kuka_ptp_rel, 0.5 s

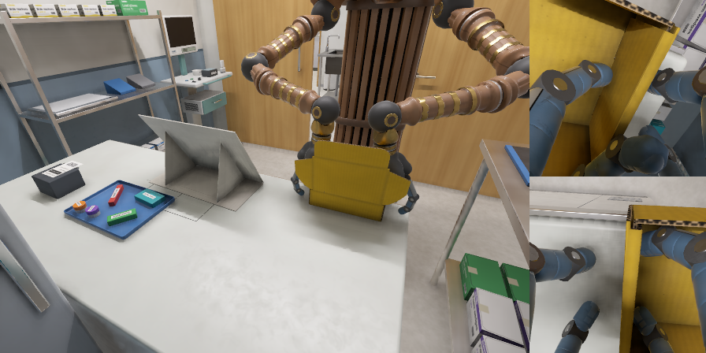R joints 28 69 -98 89 67 -86 16, 682 -74 25, 0 -8 -100, 67 74 -6, 70, tips 0 -43 179, 49 -14 180, -10 46 181, -43 0 179. L joints 34 69 -98 90 64 -92 37, 691 167 33, -1 20 -98, -92 37 9, 1, tips 0 45 179, 36 15 185, -3 24 110, -45 1 177. Torso joints 377. Base. Camera 1441 144 549, -75 -40 -52, -45 89 -4

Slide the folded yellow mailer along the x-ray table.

R: PTP_REL {A1 -3.59, A2 1.17, A3 1.44, A4 -8.55, A5 1.94, A6 1.67, A7 -4.16}
R: GRIP(86.7)
R: SET_index({index_x -5.1, index_y 9.3, index_z -0.7})
R: SET_middle({middle_x 7.8, middle_y -8.7, middle_z -0.7})
L: PTP_REL {A1 -4.51, A2 1.49, A3 1.30, A4 -9.53, A5 1.69, A6 2.55, A7 -5.88}
L: GRIP(0.0)
L: SET_middle({middle_x 6.0, middle_y 8.1, middle_z -3.7})
